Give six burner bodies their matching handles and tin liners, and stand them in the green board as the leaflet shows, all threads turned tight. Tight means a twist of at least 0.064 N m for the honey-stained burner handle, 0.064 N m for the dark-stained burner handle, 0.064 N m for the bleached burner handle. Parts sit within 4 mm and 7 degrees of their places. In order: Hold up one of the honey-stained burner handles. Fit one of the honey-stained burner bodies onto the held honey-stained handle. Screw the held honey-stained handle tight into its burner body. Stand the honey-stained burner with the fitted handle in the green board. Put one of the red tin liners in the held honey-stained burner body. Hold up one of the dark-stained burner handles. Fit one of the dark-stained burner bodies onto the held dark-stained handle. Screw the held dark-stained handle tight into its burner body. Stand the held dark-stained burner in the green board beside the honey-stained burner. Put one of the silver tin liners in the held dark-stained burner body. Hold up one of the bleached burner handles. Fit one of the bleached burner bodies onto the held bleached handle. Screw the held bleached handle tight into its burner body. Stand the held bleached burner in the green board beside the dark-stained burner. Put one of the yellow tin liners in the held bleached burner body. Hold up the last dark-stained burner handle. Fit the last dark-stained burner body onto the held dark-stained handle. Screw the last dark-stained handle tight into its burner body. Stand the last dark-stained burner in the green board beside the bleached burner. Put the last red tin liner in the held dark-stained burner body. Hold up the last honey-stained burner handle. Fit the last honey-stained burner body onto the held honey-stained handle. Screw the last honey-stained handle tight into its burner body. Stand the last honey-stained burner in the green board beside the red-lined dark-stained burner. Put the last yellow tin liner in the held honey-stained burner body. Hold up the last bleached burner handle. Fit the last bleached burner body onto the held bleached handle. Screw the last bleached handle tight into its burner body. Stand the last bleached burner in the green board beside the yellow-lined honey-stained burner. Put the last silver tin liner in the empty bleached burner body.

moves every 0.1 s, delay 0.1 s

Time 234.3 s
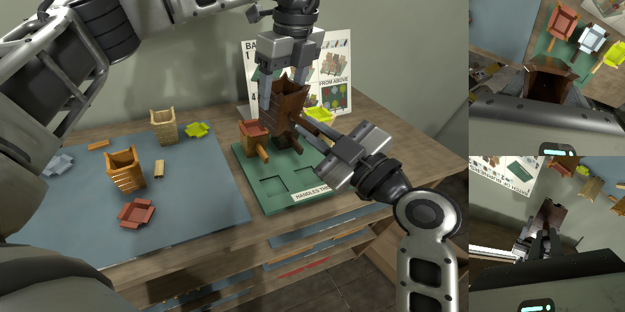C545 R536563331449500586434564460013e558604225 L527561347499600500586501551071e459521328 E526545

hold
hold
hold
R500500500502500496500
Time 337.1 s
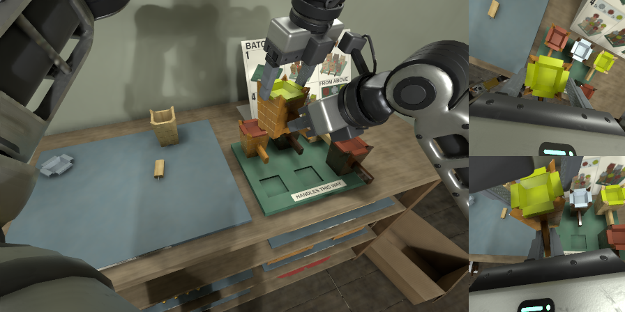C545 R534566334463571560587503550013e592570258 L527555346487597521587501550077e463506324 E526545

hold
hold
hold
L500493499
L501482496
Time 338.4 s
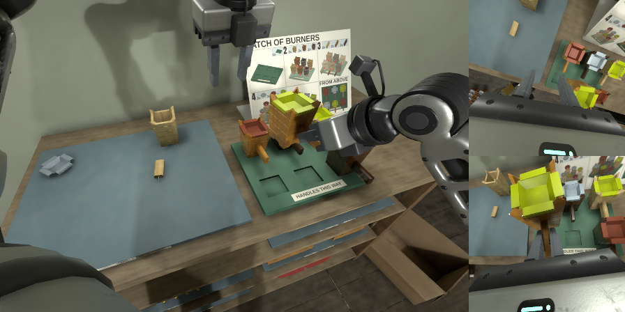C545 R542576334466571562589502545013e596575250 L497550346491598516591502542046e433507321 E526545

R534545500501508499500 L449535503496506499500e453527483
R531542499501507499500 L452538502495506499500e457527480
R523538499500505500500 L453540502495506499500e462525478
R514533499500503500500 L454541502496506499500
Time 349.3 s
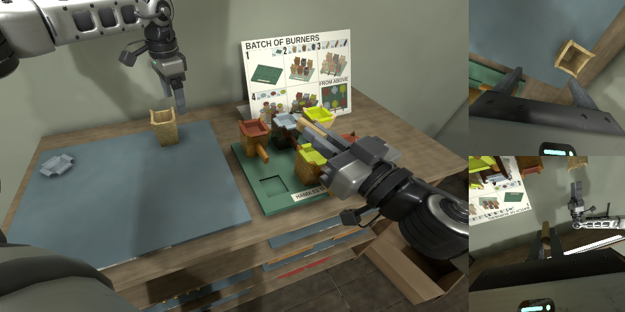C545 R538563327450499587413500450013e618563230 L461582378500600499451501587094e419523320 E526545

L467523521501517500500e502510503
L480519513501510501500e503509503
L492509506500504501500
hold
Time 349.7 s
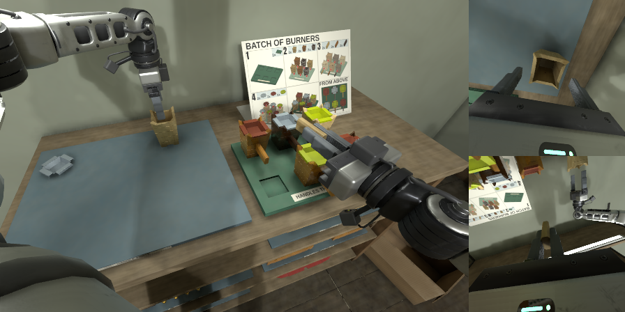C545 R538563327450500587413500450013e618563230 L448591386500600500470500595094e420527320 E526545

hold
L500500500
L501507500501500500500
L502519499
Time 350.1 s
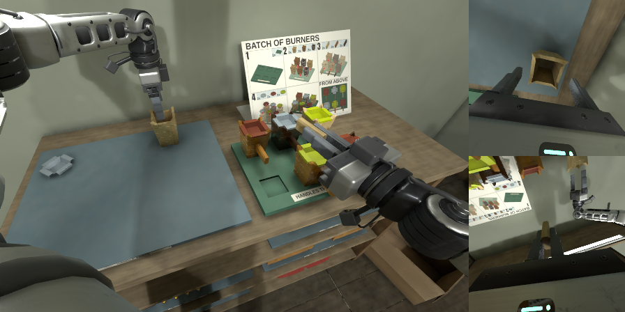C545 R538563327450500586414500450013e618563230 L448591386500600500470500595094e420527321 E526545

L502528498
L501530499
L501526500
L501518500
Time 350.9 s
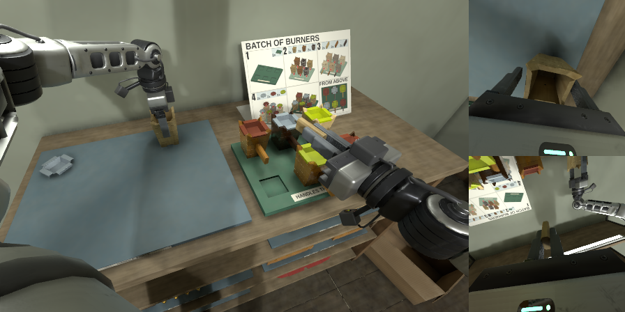C545 R538563327450500586414500450013e618563230 L449606386500600500470500596094e422533321 E526545

L500500500501500500460
L500500500500500500460
L500500500500500500460
L501500500500501499490
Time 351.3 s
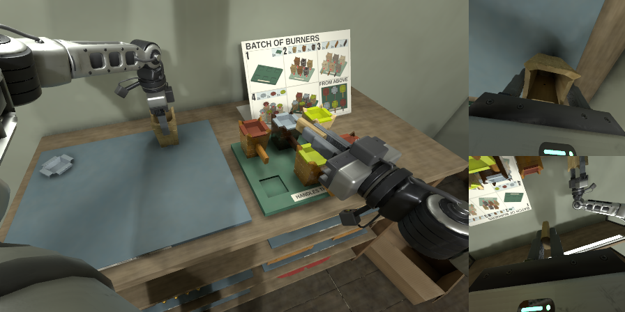C545 R538563327450500586414500450013e618563230 L449606386500600500470500596071e421533321 E526545

L500500500500500500490
L500500500500500500490
hold
hold
hold
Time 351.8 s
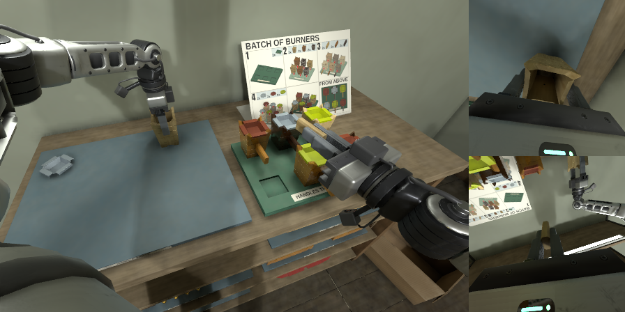C545 R538563327450500586414500450013e618563230 L449606386500600500471500596071e421533321 E526545

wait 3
L508485497500503500500
L519471492500508500500
L535465484500516500500
L547468477500522500500
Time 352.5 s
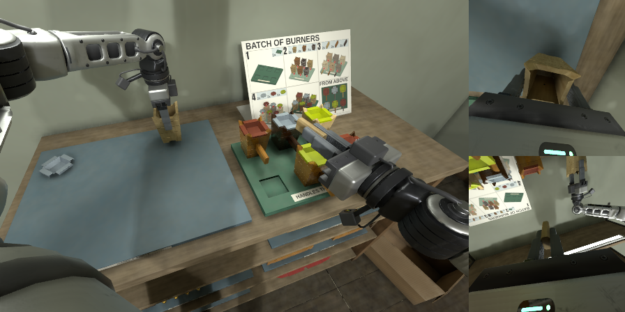C545 R538563327450499586414500450013e618563230 L455598384500600501479499598071e421531321 E526545

L554469475500526500500e510485504
L556470474499529500500e517483506
L556471474499530500500
L555471474500531500500
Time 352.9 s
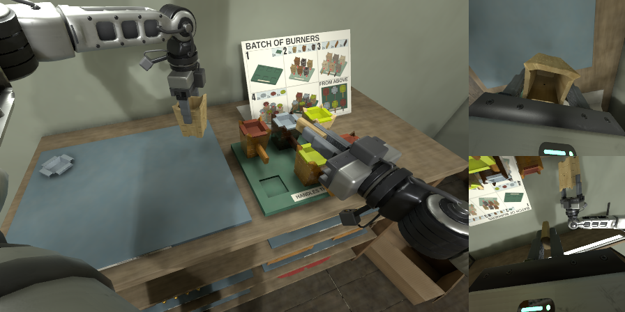C545 R538563327450500586414500450013e618563230 L477585373500600501519499598071e424524322 E526545

L556471474500531500500
L556471474500531500500
L556471474499530500500
L555472474499529500500
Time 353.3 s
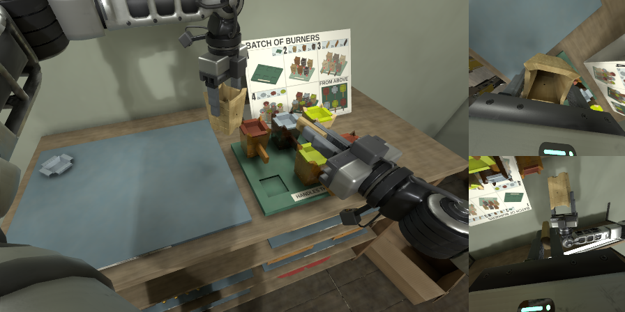C545 R538563327450500587413500450013e618563230 L501572362500600501561500579071e436518326 E526545

L552474475500525500500e540485502
L547477475500521499500e536485499
L536484476500514499500
L524491478500508500500
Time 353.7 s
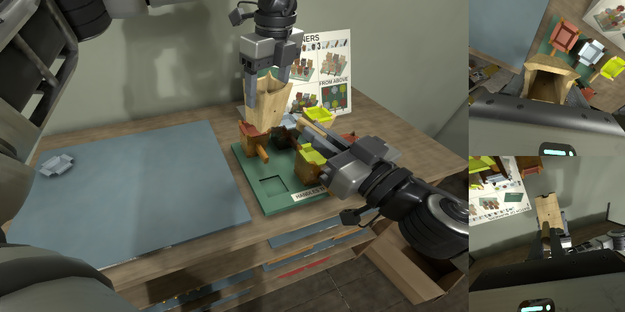C545 R538563327450499586414500450013e618563230 L522562351500600500584500554071e453513327 E526545

L512496486500503500500
hold
L500500500
hold
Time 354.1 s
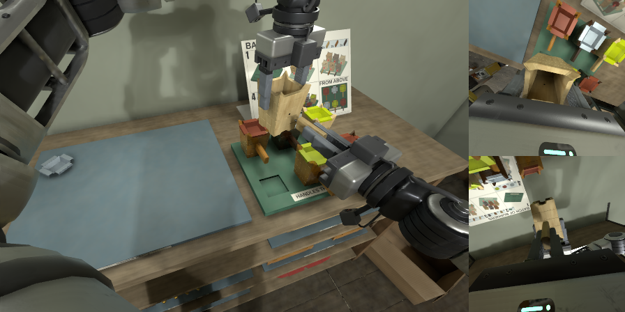C545 R538563327450500586414500450013e618563230 L527560346500600500587500550071e458511326 E526545

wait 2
R498498504
R495496508499500499500
R495497508
R497499507
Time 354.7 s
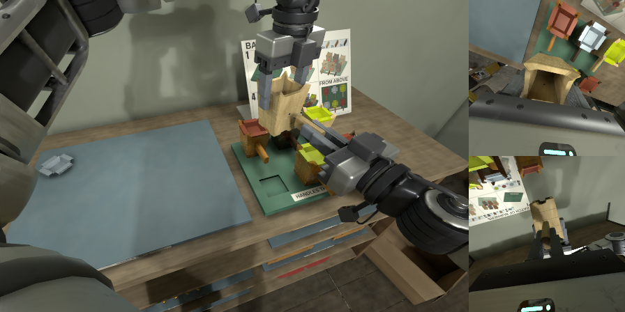C545 R537562329450500586414500450013e617562232 L527561346500600500587500550071e458511326 E526545

R497500505
R497500504
hold
R499500501498500503500
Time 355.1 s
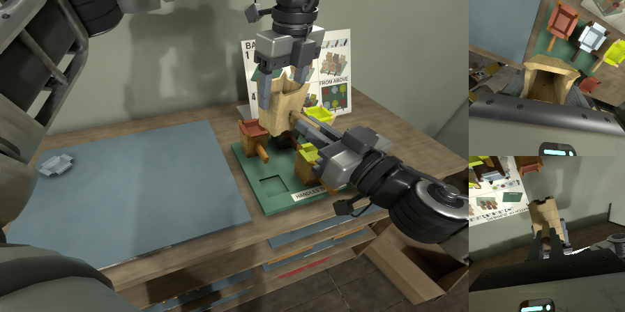C545 R536562331450500587413500450013e617561235 L527561346500600500587500550071e458511326 E526545

R500500501488501520500
R499500501477501539500
R499500501471500549500
R499500501470500551500
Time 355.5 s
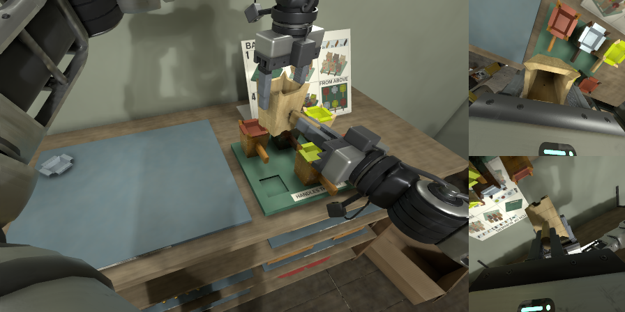C545 R536562331451501587418468453013e615565234 L527561346500600500587500550071e458511326 E526545

R498500501471500551500
R498499500471500551500
R498499500471499552500
R498498500471499552500
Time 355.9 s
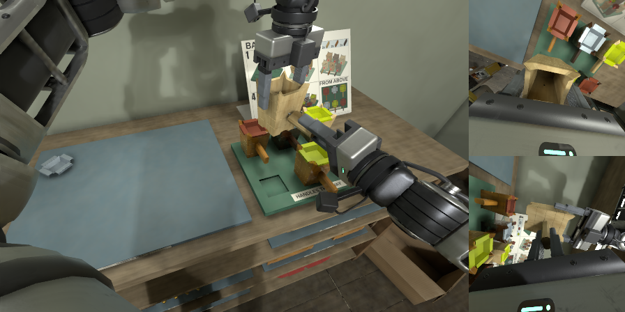C545 R536562332451501587467407483013e611574231 L527561346500600500586500551071e458511326 E526545

R497498500472499552500
R497498500472500552500e478525493
R498497500472500552500
R498497500473500552500
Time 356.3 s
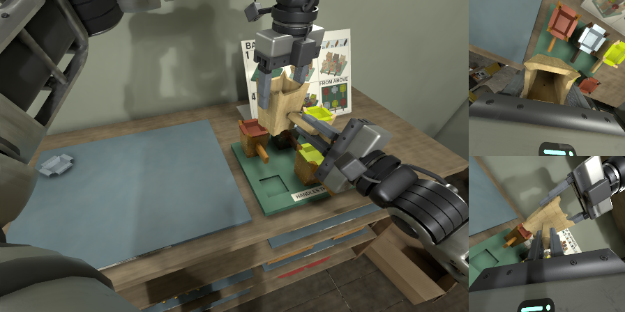C545 R536563332451502587547417529013e601586228 L527560346500600501586500550071e458511326 E526545

R498497500473500552500
R498497500473500552500
R499496501473500552500
R499496501472501552500e458523497
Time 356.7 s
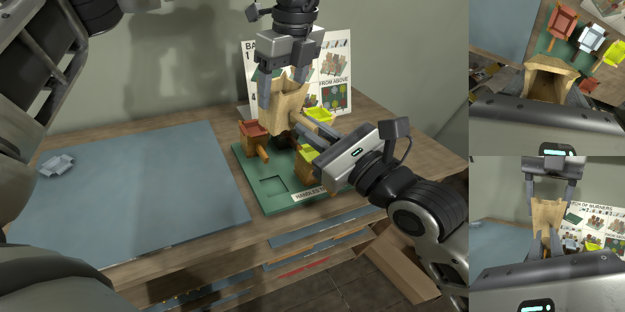C545 R536563331450503587586487550013e589596226 L527560346500600501587500550071e458511326 E526545

R499497501472501552500e453521498
R499497501473501552500
R500497501473501552500
R500497501472502552500
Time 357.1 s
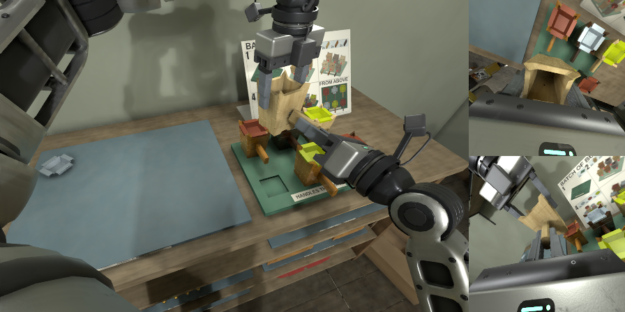C545 R535563331449502586565567536013e570603225 L527560346500600501587499550071e458511326 E526545

R500497502472502552500
R500498502472502552500e470502503
R501498502472501552500e490501501
R501498501472501551500e499500500
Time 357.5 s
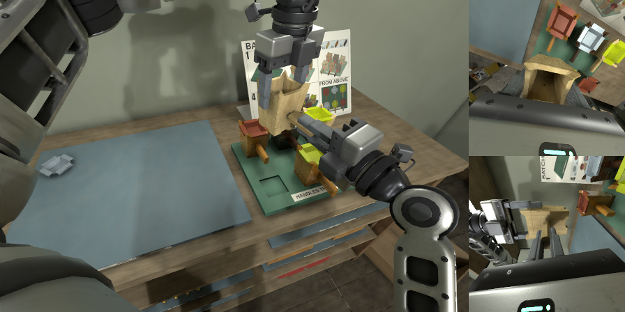C545 R535562331450502586508600503013e558604226 L527560347501600501587499550071e458511326 E526545

R501498501471502551500e499500500
R500498501473502548500e501500500
R500499501483501531500e502500500
hold
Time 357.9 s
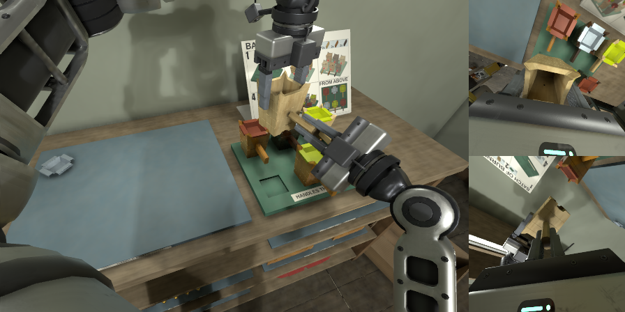C545 R535562332450501586437568462013e558604226 L527561346500600501587499550071e458511326 E526545

hold
R500499501
R500499501500501501521
hold
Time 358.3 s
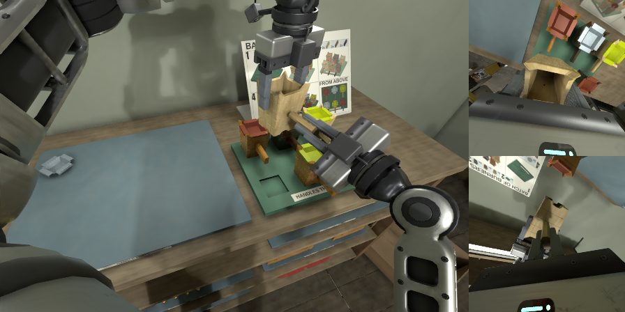C545 R535562332450501586435565461013e558604226 L527561346500600501586499550071e458511326 E526545

hold
hold
R500500500502500496500
R500500500513499478500
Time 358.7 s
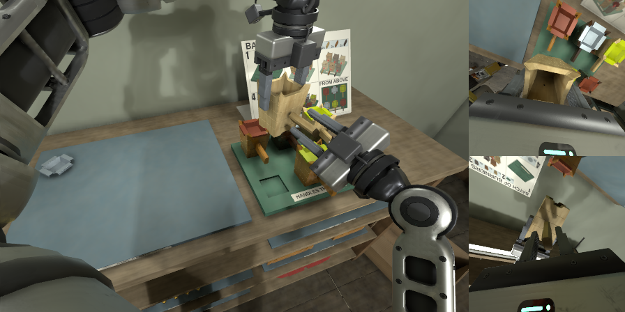C545 R535562332450501587434565462034e558604226 L527561346500600500587500550071e458511326 E526545

R501500500524499459500
R501501500529500450500
R500500499530500448500
R500500499530499447500
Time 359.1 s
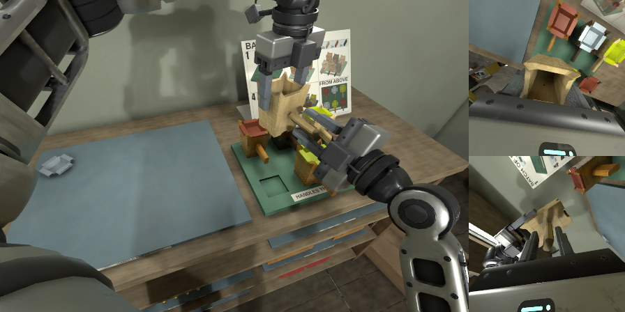C545 R535562332450501587475596485034e571603225 L527561346500600500587500550071e458511326 E526545

R500500500530499447500
R500500500530499448500
R500500499529499448500e539476504
R500500499529500448500
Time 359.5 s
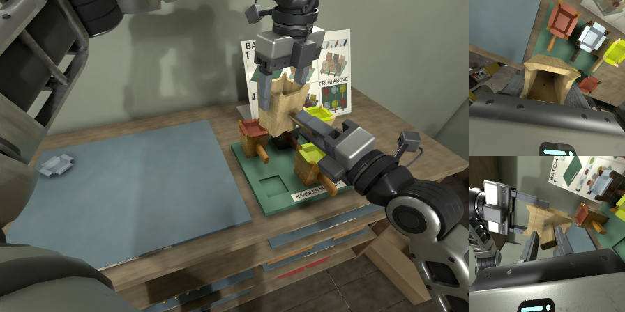C545 R535562332450501587550582528034e589595226 L527561346500600500587500550071e458511326 E526545

R500501500530499448500
R500501500530499448500
R501500500529499447500
R500500499529499447500
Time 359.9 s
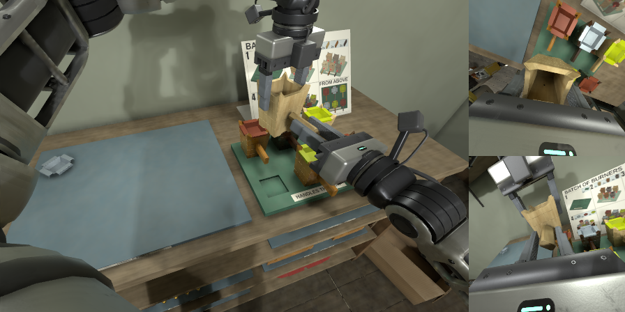C545 R535562332451501587587507549034e602585228 L527561346500600500587500550071e458511326 E526545

R500500500529499448500
R500500500530499448500
R500500500530499448500
R500500500529499448500
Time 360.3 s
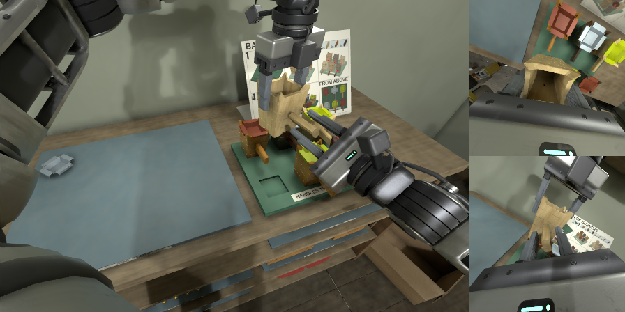C545 R535562332451501587558426534034e610575231 L527561346500600500587500550071e458511326 E526545

R500500500529499448500
R500500500530499448500
R500500500530499448500
R500500500529499448500e510470510
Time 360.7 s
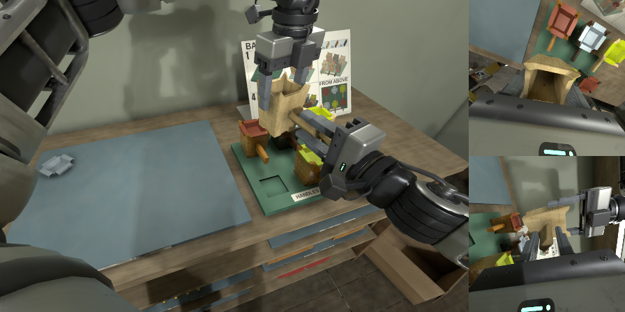C545 R535562332451501587485401493034e615566234 L527561346500600500587500550071e458511326 E526545

R500500500529499448500
R500500500529499448500
R500500500529499448500
R500500500530499448500
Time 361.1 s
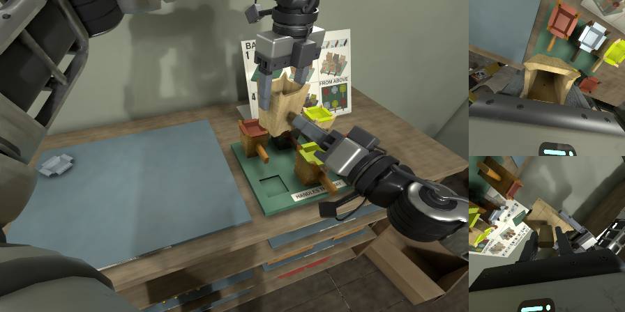C545 R535562332451502587424451458034e618553238 L527561346500600500587500550071e458511326 E526545

R500500500530499448500
R500500500529499448500
R500500500527499451466e496466513
R500500500517499469500
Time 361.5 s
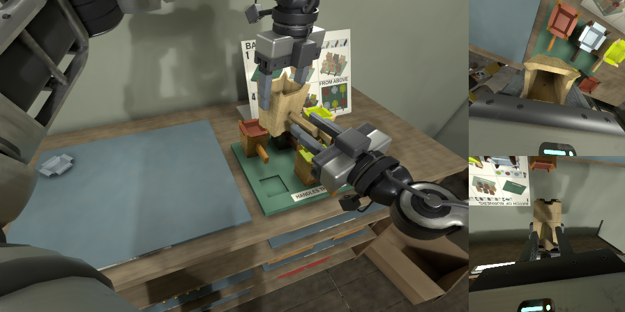C545 R535562332451501587419537454034e618541243 L527561346500600500587500550071e458511326 E526545

R500500500506500489500
hold
R500500500498500504500
R500500501488500522500
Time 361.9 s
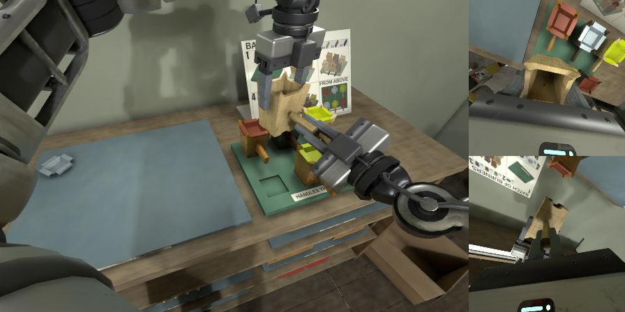C545 R535562331451502587434564461013e617535245 L527561346500600500587500550071e458511326 E526545

R500500501476501541500
R500499500471502551500
R500499500470502553500
R499500500470501553500
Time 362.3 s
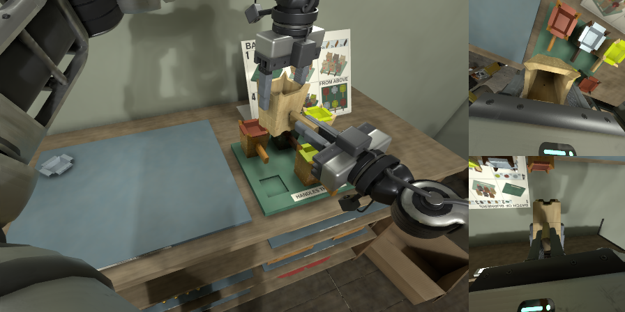C545 R535562332451502587413500451013e619547240 L527561346500600500587500550071e458511326 E526545

R499500500471501552500
R499500500471501552500
R499499500471501552500
R499499500470501553500e493523493
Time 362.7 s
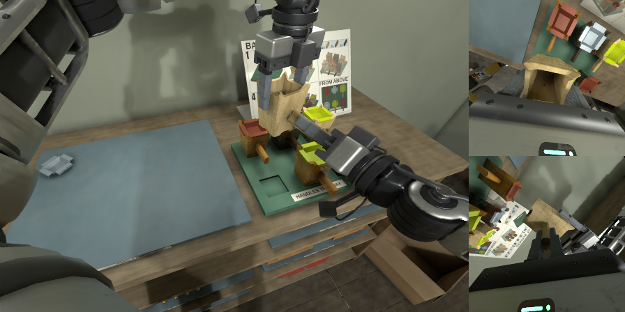C545 R535562332451502587438430466013e617557237 L527561346500600500587500550071e458511326 E526545

R499499500470501553500
R499499500471501552500
R499499500471501552500
R499499500471501553500
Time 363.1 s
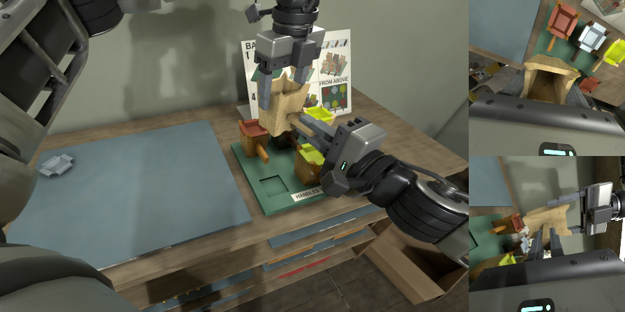C545 R535562332451502587508401507013e614567234 L527561346500600500587500550071e458511326 E526545

R499499500471501553500
R499499500471501552500
R499499500471501552500
R499499500472501553500
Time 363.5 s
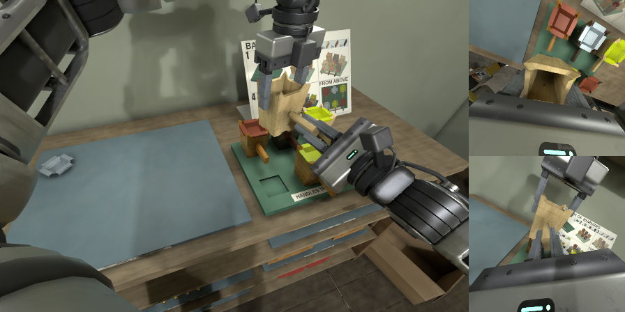C545 R535562332451503587573447543013e609577231 L527561346500600500587500550071e458511326 E526545

R499499501472501553500
R500499501471501552500
R500499500471501552500
R499499500471502553500e468525494
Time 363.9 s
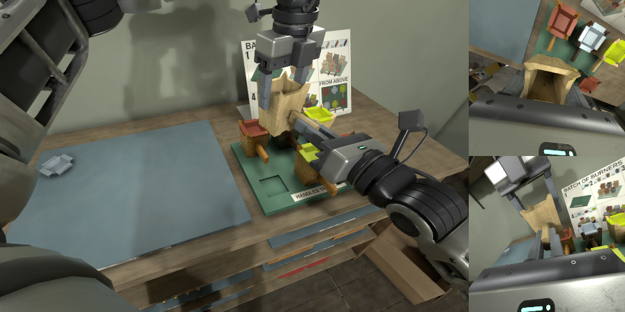C545 R535562332450503587582533546013e599588228 L527561346500600500587500550071e458511326 E526545

R499499501471502553500
R500499501471502552500
R500499501472502552500
R500499501471502553500
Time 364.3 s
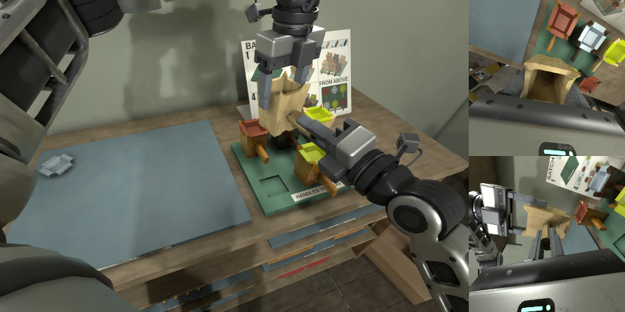C545 R535562332450503587530594514013e585597226 L527561346500600500587500550071e458511326 E526545

R500499501471502553500
R500499501471502552500
R500500501473502549500
R500500500483501531500
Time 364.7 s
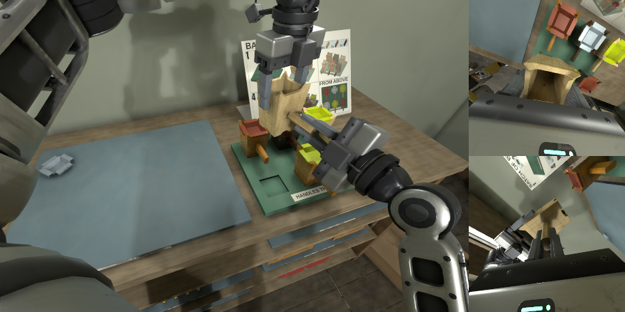C545 R535562332450503587455585472013e564604226 L527561346501600500587500550071e458511326 E526545

hold
R500499500500501502500
hold
hold
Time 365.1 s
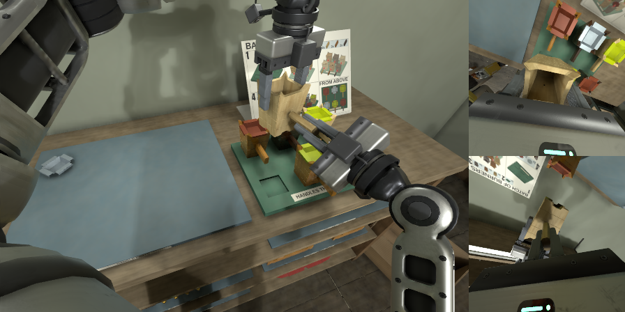C545 R535562332450502587434564461013e556604226 L527561346500600500587500550071e458511326 E526545

hold
hold
R500499501501500500521
hold
R500501500
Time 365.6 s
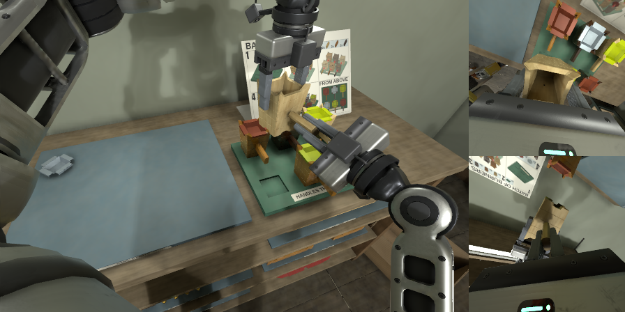C545 R535562332450502587434564461027e556604226 L527561346500600500587500550071e458511326 E526545

hold
R500500500507500488500
R500500500518500467500
R500500500527499453500
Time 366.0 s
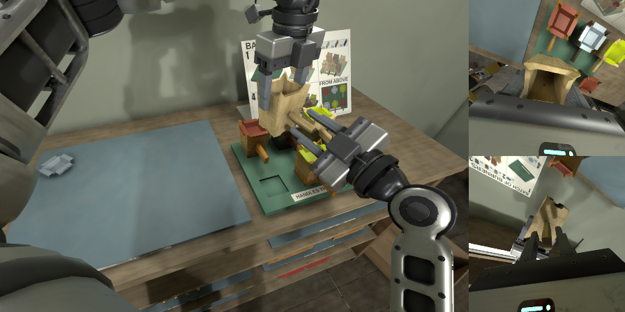C545 R535562332451501587438570464034e558604226 L527561346500600500587500550071e458511326 E526545

R500500499530498448500
R500501500530499447500e551486500
R500500500530499447500
R500500500530499448500
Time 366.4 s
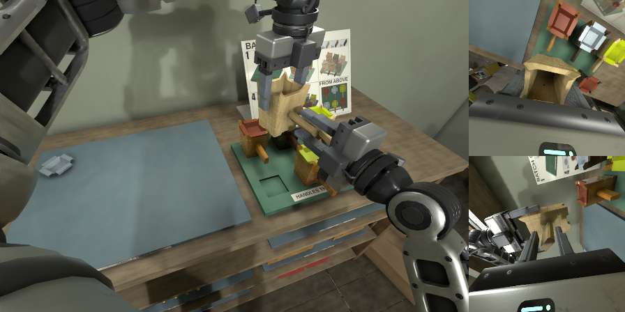C545 R535562332451502587505600501034e578600226 L527561346500600500587500550071e458511326 E526545

R500500499530499448500
R500501499529499448500
R500500500529498448500
R500500500530498447500
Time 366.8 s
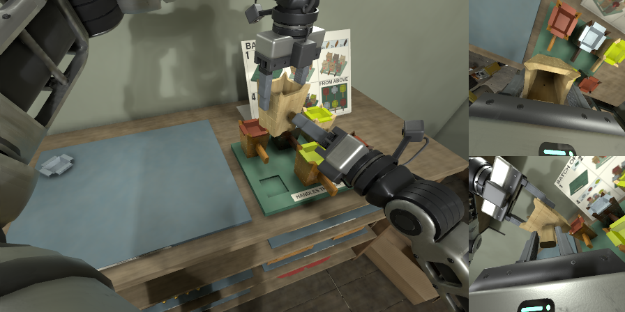C545 R535562332451502587571558539034e595592227 L527561346500600500587500550071e458511326 E526545

R500500500530499447500
R500500500530499448500
R500499500530498448500
R500500500530499448500
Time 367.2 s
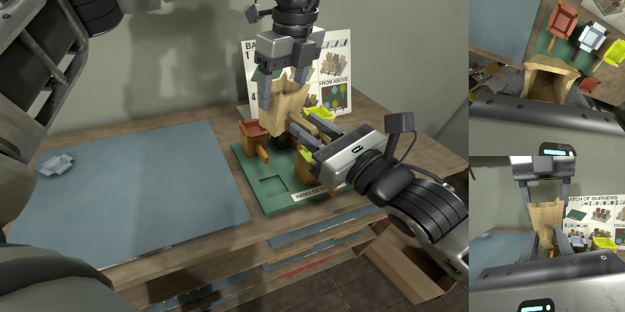C545 R535562332450502587583472548034e606581230 L527561346500600500587500550071e458511326 E526545

R500500500530499448500
R500500499529499448500
R500500500529499448500
R500500500530499448500
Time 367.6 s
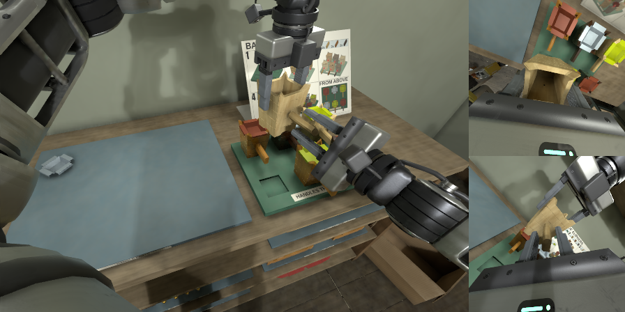C545 R535562332450502587523404515034e613568234 L527561346500600500587500550071e458511326 E526545

R500500500530499448500
R500500500530499448500
R500500500530498448500
R500500500530498448500
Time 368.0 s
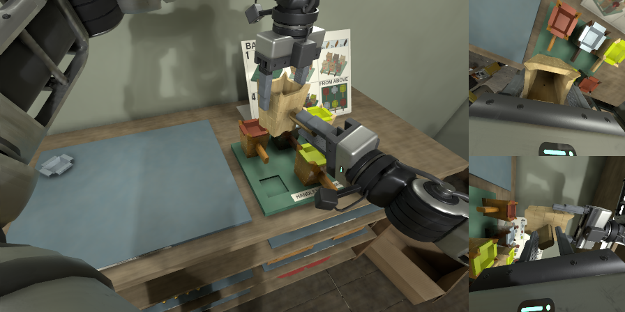C545 R535562332450502587457413477034e616561236 L527561346500600500587500550071e458511326 E526545

R500500500530499448500e505469511
R500500500530499448500
R500500500529499448500
R500500500529499448500
